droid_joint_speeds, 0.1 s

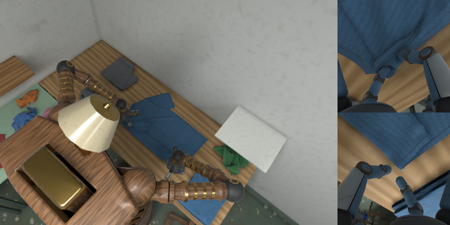R joints 54 91 -135 133 -124 58 -1, 414 -246 862, 0 0 -100, 0 -100 0, 22, tips 0 -21 179, 146 0 157, 0 21 179, -146 0 158. L joints 60 88 -133 124 -120 57 -23, 458 303 836, 0 0 -100, -12 -99 0, 35, tips 0 28 179, 146 0 157, 0 -27 178, -146 0 157. Torso joints 430. Base. Camera -34 -431 2520, 41 27 -87, 63 -77 6

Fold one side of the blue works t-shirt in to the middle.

[0.00, 0.00, 0.00, 0.00, 0.00, 0.00, 0.00, 0.89, 0.000, 0.000, 0.000, 0.000, 0.000, 0.000, 0.000, 0.000, 0.000, 0.000, 0.000, 0.000, -0.11, 0.00, 0.04, -0.14, 0.13, -0.03, -0.14, 0.82, 0.000, 0.000, 0.000, 0.000, 0.000, 0.000, 0.000, 0.000, 0.000, 0.000, 0.000, 0.000, 0.000, 0.000, 0.000, 0.00]
